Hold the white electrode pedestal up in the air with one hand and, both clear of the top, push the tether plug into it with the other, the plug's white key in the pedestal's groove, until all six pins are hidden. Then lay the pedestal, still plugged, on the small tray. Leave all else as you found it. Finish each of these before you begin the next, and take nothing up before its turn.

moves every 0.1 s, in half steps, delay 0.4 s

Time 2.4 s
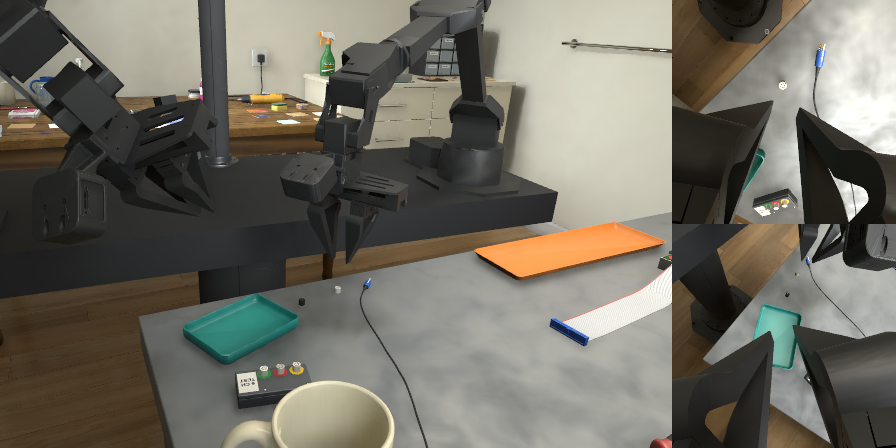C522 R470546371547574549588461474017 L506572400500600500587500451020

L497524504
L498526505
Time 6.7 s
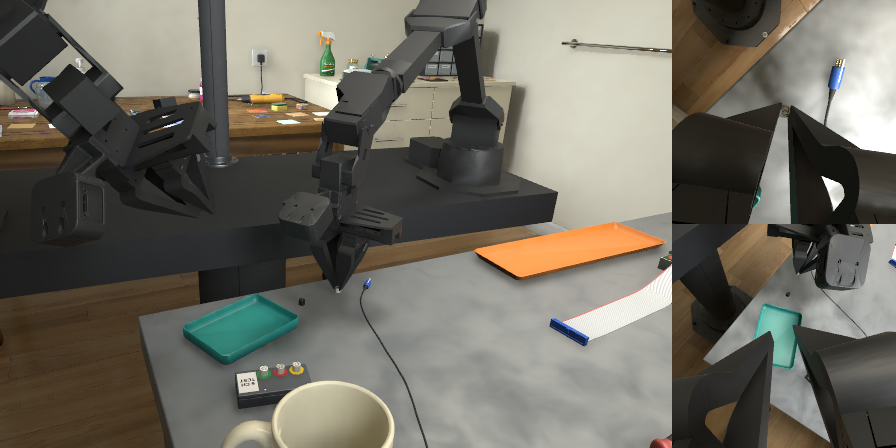C522 R470546371547574549588461474017 L505583402502600501587499451007

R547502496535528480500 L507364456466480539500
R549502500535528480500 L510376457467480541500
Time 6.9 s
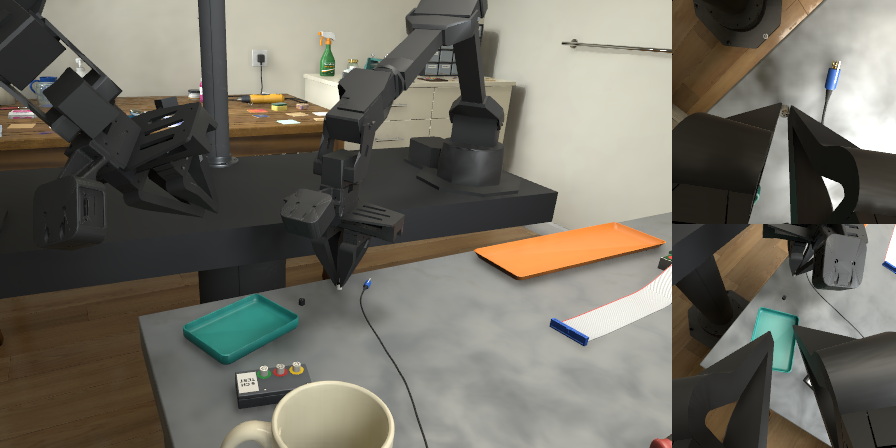C522 R472546371550571550586460470017 L506580402501600501588500452007

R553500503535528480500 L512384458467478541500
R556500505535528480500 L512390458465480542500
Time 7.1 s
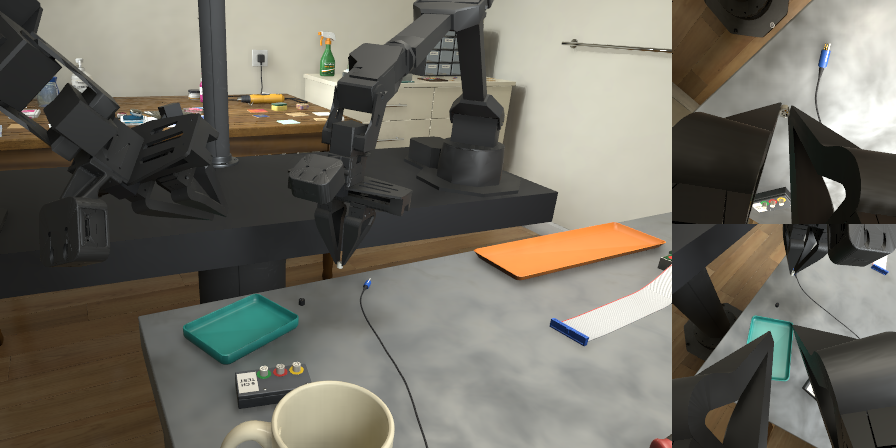C522 R475546371556565552583459461017 L506571399494600496589503455008

R561500510535528480500 L513396460464480540500
R563502513533528481500 L513402460466480539500
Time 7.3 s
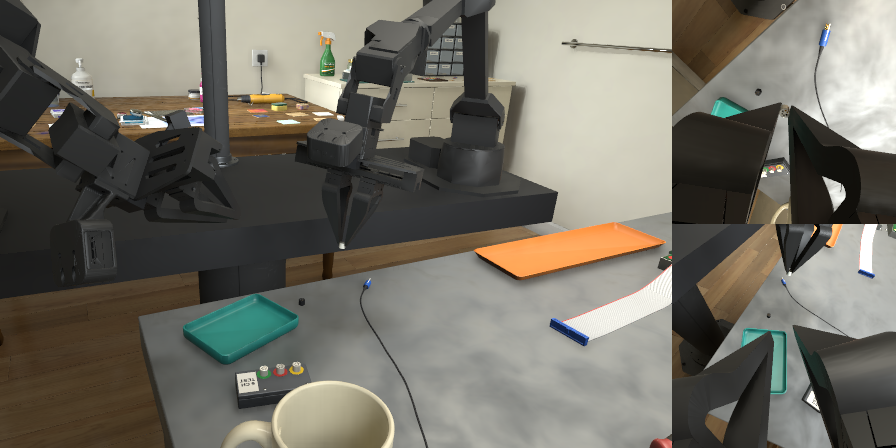C522 R478547371563557553578459452017 L506563396486598489591508459007

R568500515531526482500 L515406463468480538500
R572498515529524481500 L514412466469480536500
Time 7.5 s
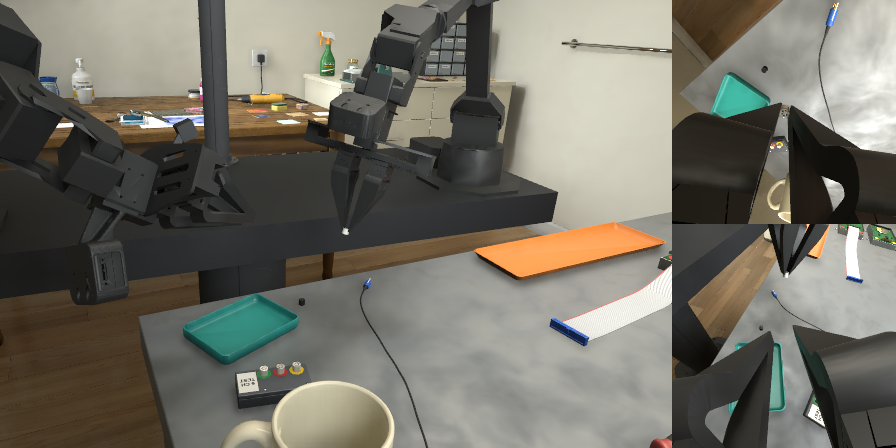C522 R482547371569549553572461442017 L507558393477596481592515463007

R576496518525520483500 L514418470471482532500
R577496520520518486500 L512424474474484529500
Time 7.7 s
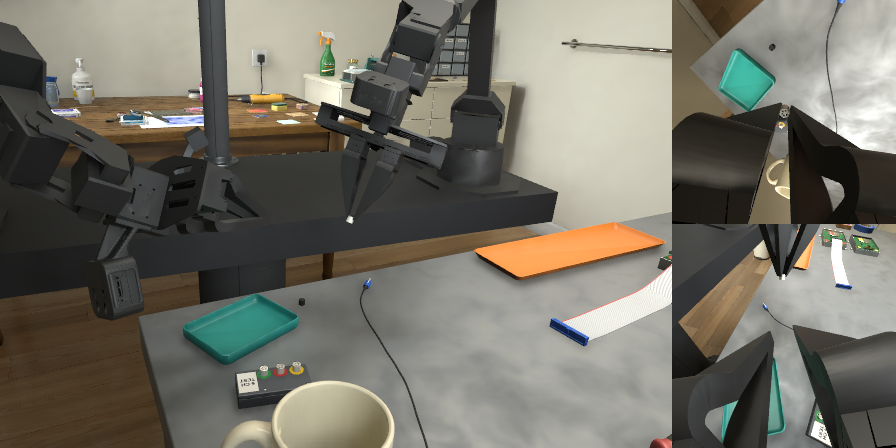C522 R486548371575540552565463434017 L508553390469591473592521466007

R572492520514514488500 L512432479477488525500
R562492521 L511436481479490521500
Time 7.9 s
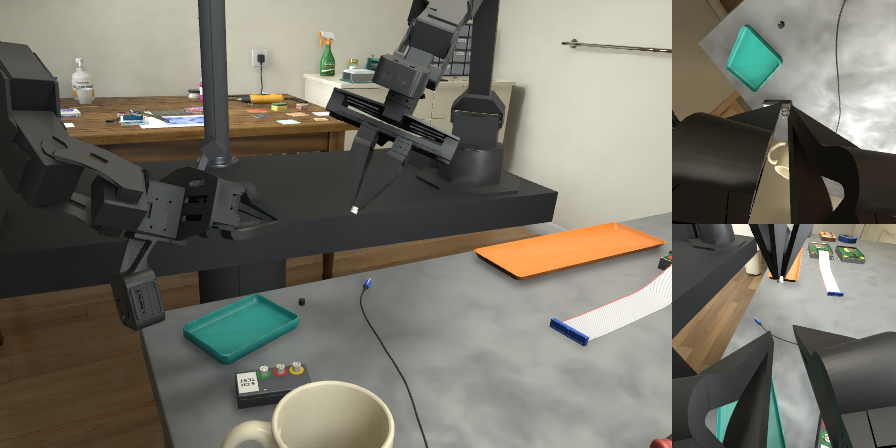C522 R491548372581533549559466426017 L509549388463586466591527470007

R548488516505504493500 L508442485483492515500
R531486509502502495500
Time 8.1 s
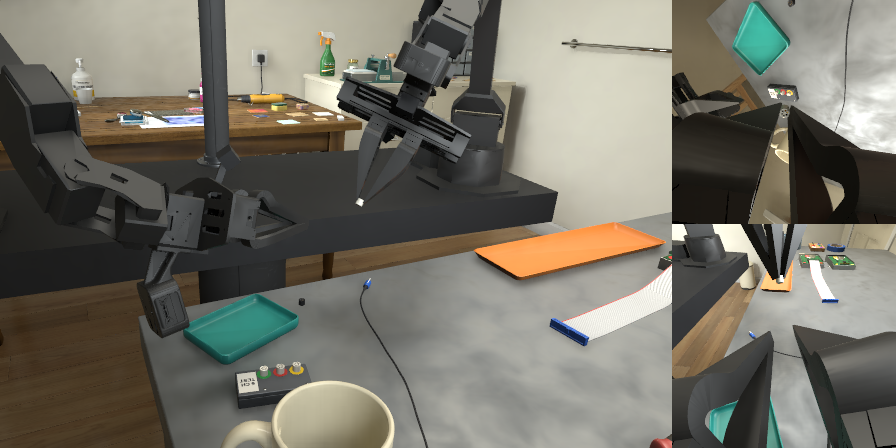C522 R496549374584526547553470421017 L510546385458581459590533472007

L504450496
R511484499 L504452498489498505500
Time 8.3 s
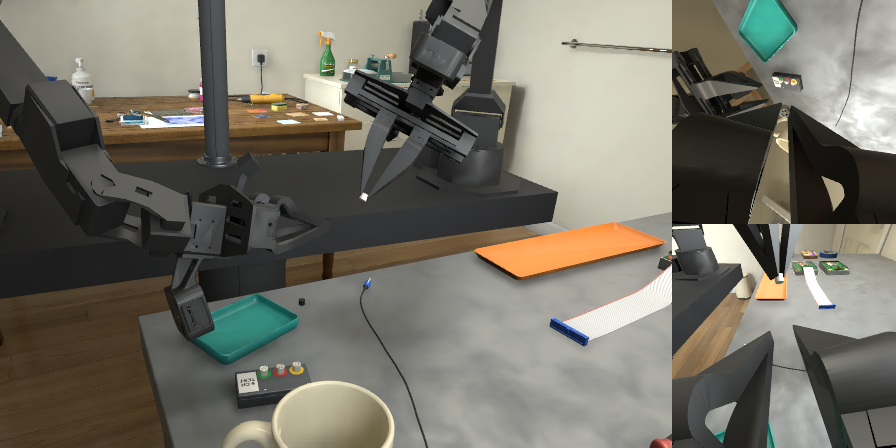C522 R501550375587522544549473417017 L510545384454577455589537474007

hold
hold
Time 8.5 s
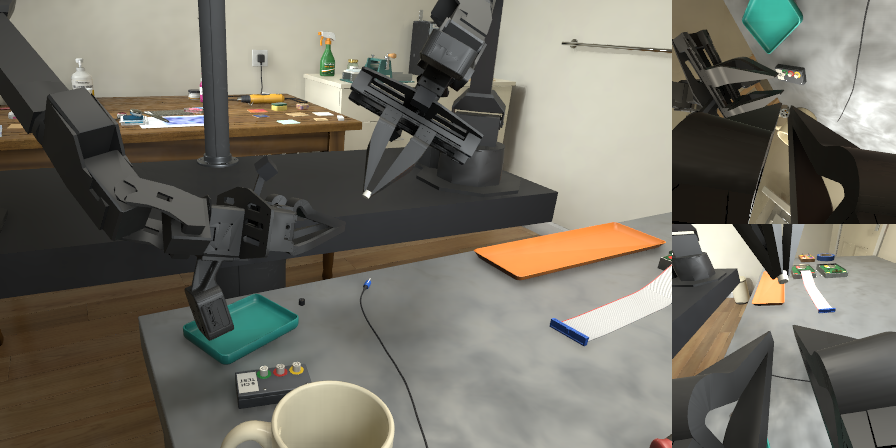C522 R505551377588520544548474416017 L511543382452573452588540475007

R505476497497502495500 L493476495493500504500
R504470496 L483496493497502504500
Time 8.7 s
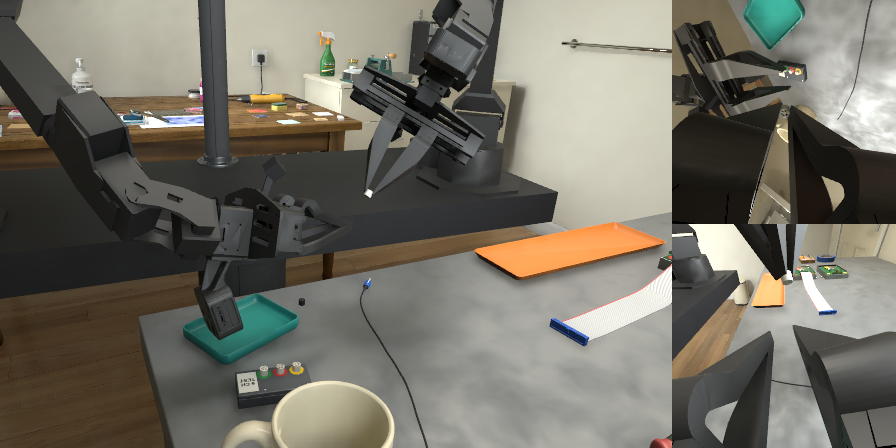C522 R506551377588519544547475416017 L511543382452573451588541475007

R504468496 L477508494
L474516493499504503500
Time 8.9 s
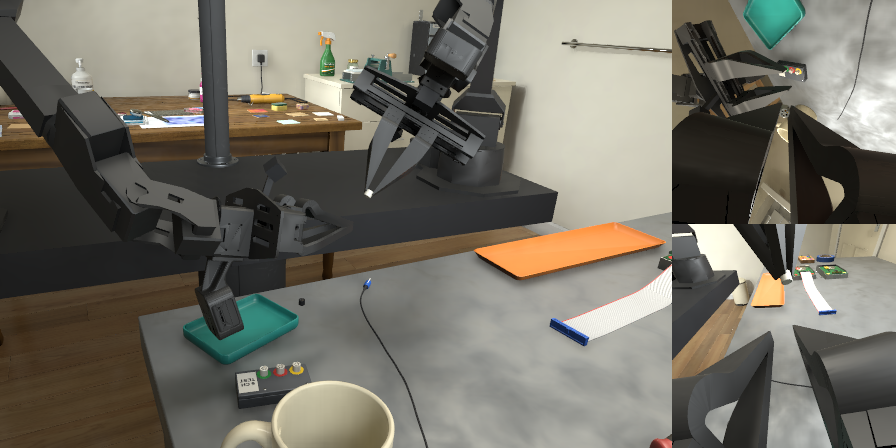C522 R506551377588519543547475416017 L511543382452572450588541475007

L475510490
L479502490497502504500
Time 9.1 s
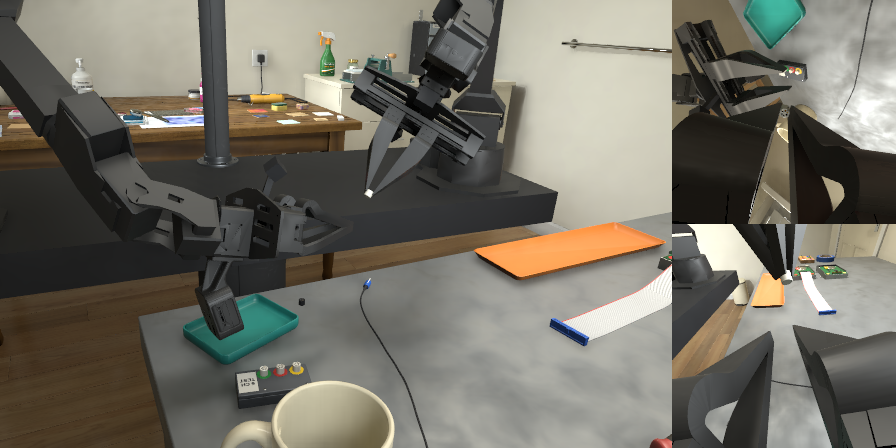C522 R506551377588519543547475416017 L511543382452572450588541475007

L481498489497502504500
L484494490
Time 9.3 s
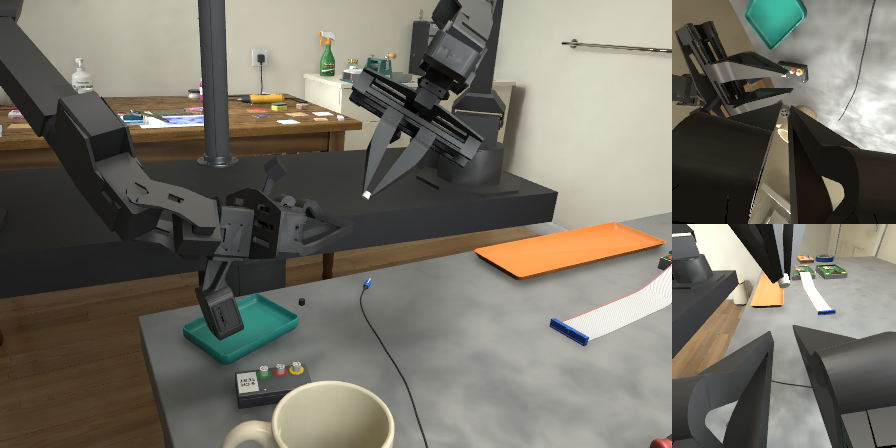C522 R506551377588519543547475415017 L510545382451572451587542475007

L486490489
L488488490
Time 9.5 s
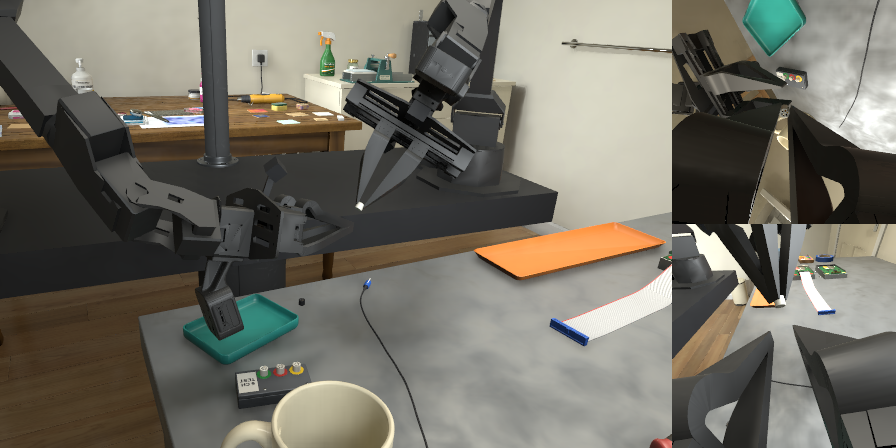C522 R506551377588519543547475415017 L508547382451573452587542475007

R504468498 L492486493
L496486493496500502500
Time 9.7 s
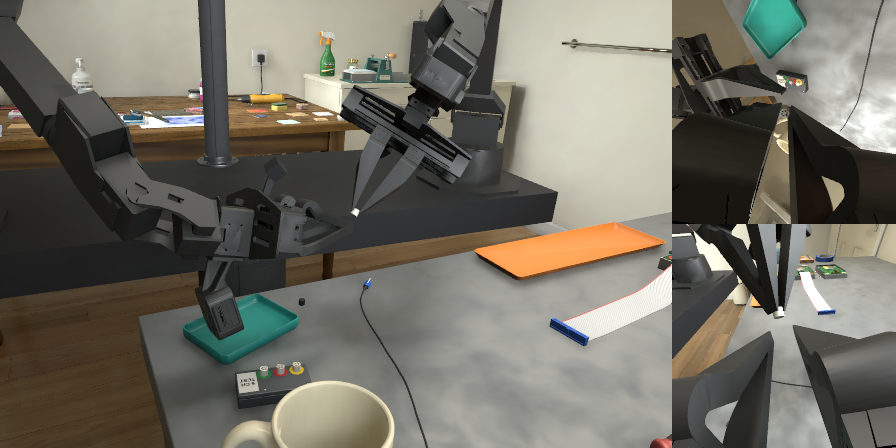C522 R506551377588519543547475415017 L507549382450573453587543475007

hold
L497486495
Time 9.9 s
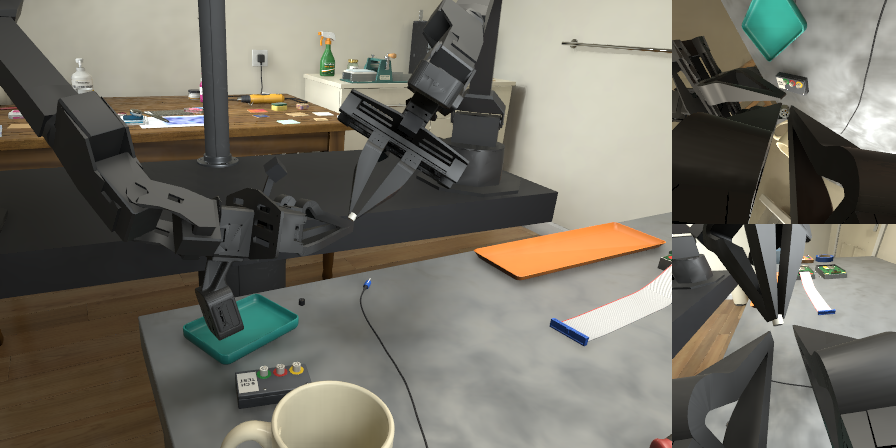C522 R506551377588519543547475415017 L507550382450573453587543475007

R504468498496500493500
hold
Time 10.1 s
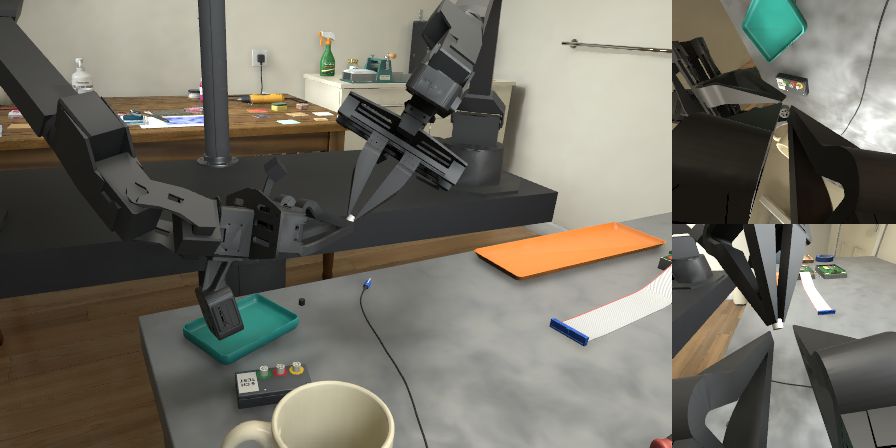C522 R506551377588519543547475415017 L506550381450573453587543474007

hold
R506462504 L496470496495500503500
R506458508496498493500 L496458497492500506500
R506462508 L496460497
R506466508497498495500 L497464499493500504500
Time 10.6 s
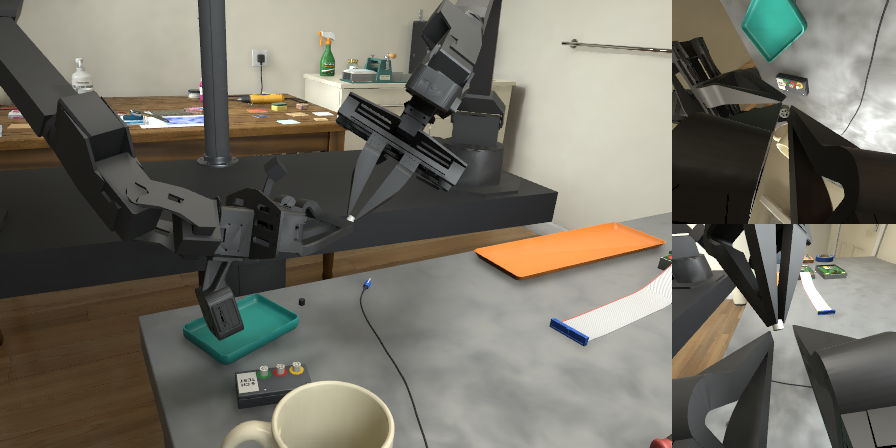C522 R506551377588519543547474416017 L506550381450573453587543474007

L501468497
hold
R505466502
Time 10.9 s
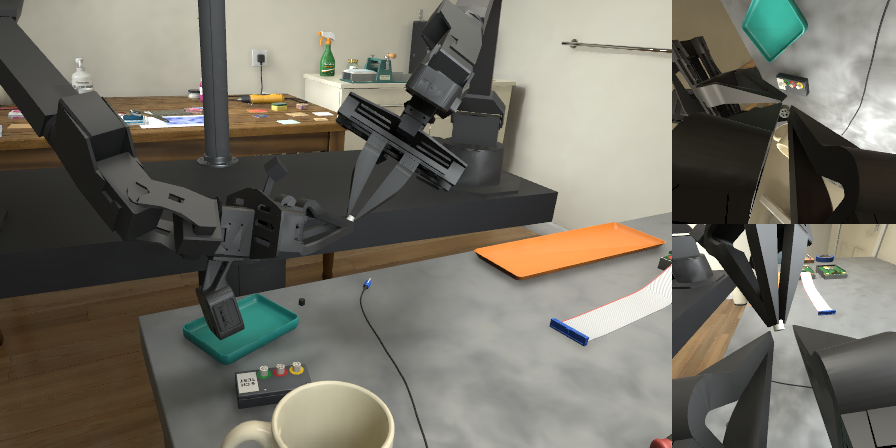C522 R507551378588520543547474416017 L506550381450573453586543474007

hold
R504466500497500495483
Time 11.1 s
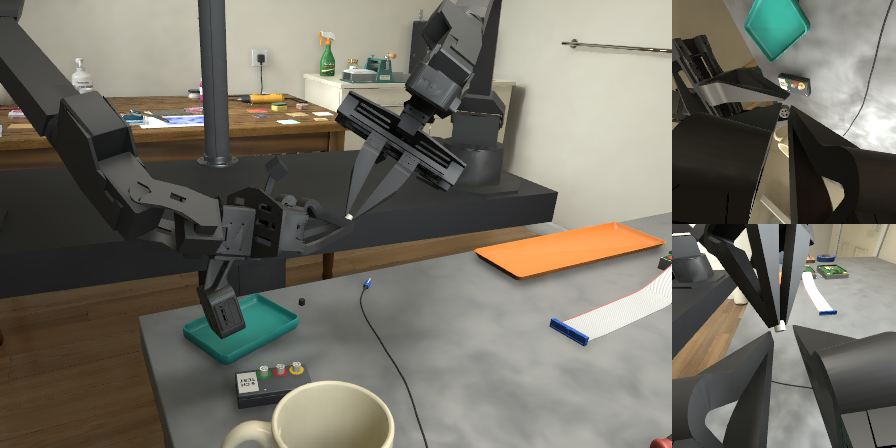C522 R507551378588520544548474416017 L506550381449573453586544474007

hold
hold
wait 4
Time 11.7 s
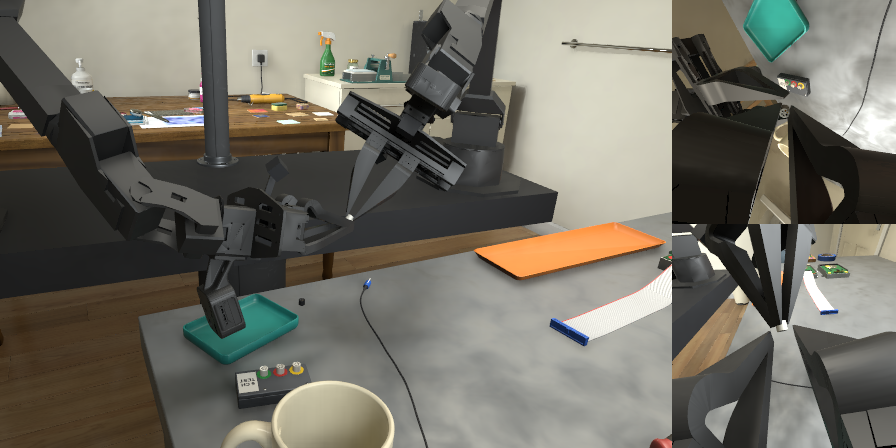C522 R507551378588520544548475416017 L506550381449573453586543474007

hold
hold
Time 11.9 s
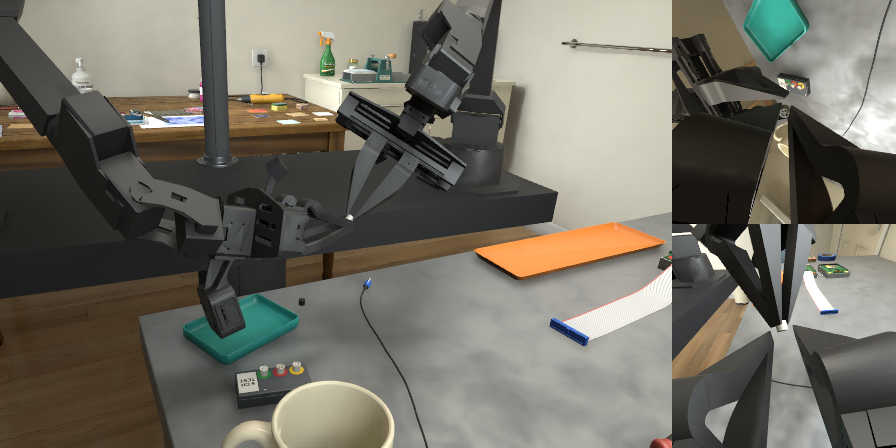C522 R507551378588520544548475416007 L506550381449573454586543474007

hold
L498472496495500503500
hold
hold
hold
L498472496495500503512
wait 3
R496458497501500493500 L502468499
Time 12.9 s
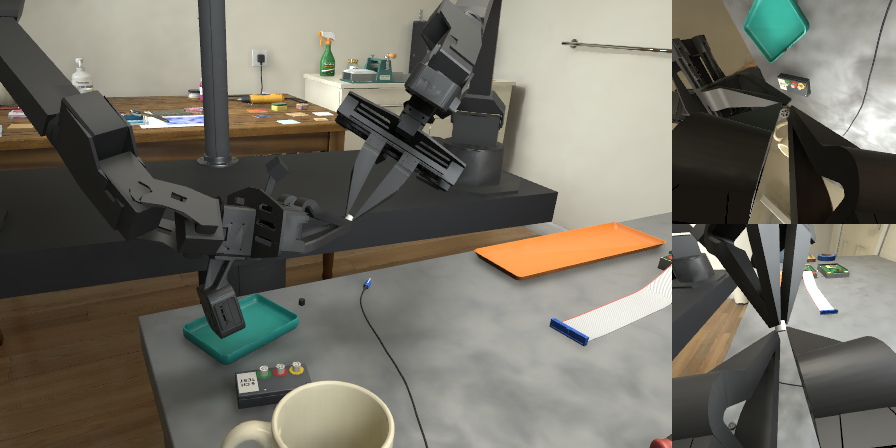C522 R507551378588520544548475416007 L506550381449573454586543474007

R477442489504502491500 L511452508
R458424483513504491500 L521442519494500501500
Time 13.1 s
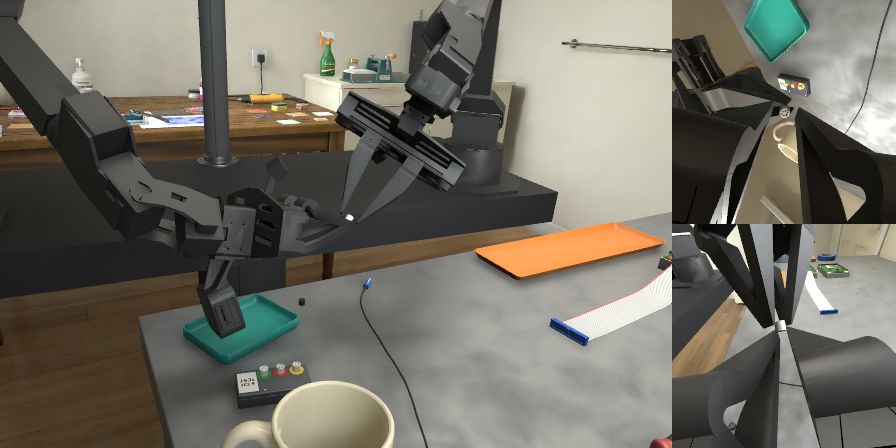C522 R507551378588520544548475416007 L506550381449573454586543474019

R448408481524506490500 L530436529496500497500
R450398485533506490500 L536436536497500495500
R454404494538506490500 L537448542502502490500
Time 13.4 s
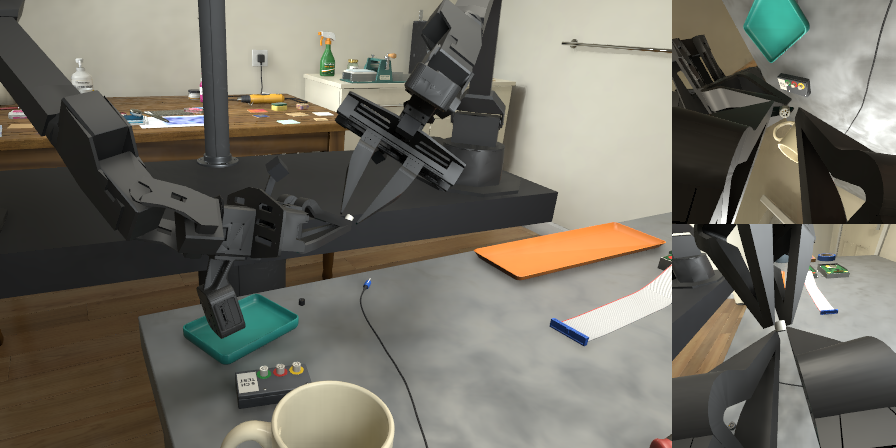C522 R506551378588520544548475416007 L506550382449573454586544474019

R460414500540506491500 L536462545503504487500
R465420502541506493500 L532472546505504484500
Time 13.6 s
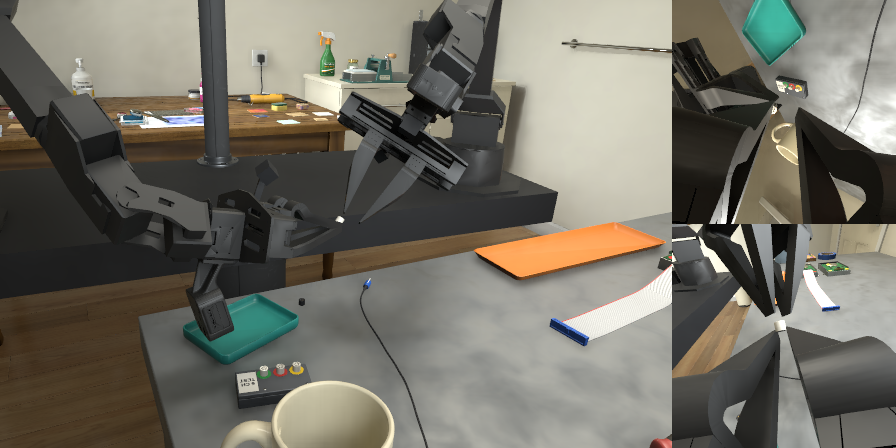C522 R503551377588519544547480414007 L507550383450574455586543474019

R470428504541508493500 L528480542507504483500
R475438504541508493500 L522490536509506482500
